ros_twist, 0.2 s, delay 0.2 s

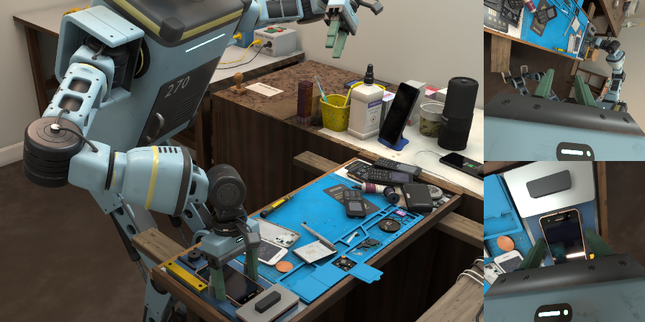R 488 -389 789, 16 -5 -99, -27 -96 1, 77. L 412 225 1089, 9 -72 -69, -14 -70 70, 41. Base. Camera 945 -1145 1535, -45 76 -47, 86 51 0

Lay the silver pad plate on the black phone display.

right_twist: {linear: {x: 0.061, y: -0.015, z: 0.121}, angular: {x: 0.01, y: -0.06, z: 0.25}}
right_gripper: {position: 0.072}
left_twist: {linear: {x: 0.000, y: 0.000, z: 0.000}, angular: {x: 0.00, y: 0.00, z: 0.00}}
left_gripper: {position: 0.041}
cmd_vel: {linear: {x: 0.000, y: 0.000}, angular: {z: 0.00}}
